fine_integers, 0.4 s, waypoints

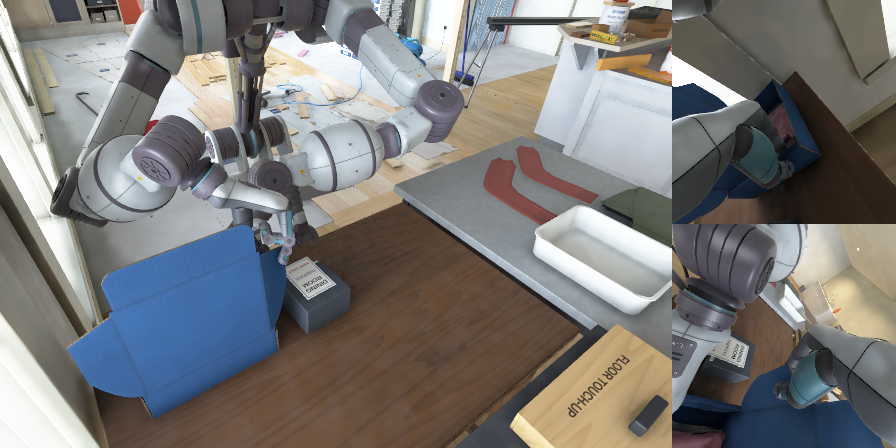R 616 -287 233, 36 -3 -93, 27 96 7, 0, tips 24 44 153, 24 75 155, 9 55 81. L 484 -315 65, 24 1 -97, -4 100 0, 0, tips 21 -41 152, 25 -66 154, 9 -56 79. Base. Camera 1116 -518 736, -63 47 -61, 58 82 3
61599,-28696,23331,4029,27425,319,18,2370,4449,15282,2411,7500,15471,895,5513,8100,48416,-31525,6517,-581,29035,63,0,2139,-4142,15229,2484,-6647,15438,870,-5607,7854,0,0,0

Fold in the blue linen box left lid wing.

61206,-29112,23321,2338,27229,609,0,2028,4617,15227,2462,6897,15320,895,5467,8508,48389,-31486,6238,-575,29045,93,0,2302,-4957,15008,2641,-5788,15159,871,-5609,7843,15,-1,-1
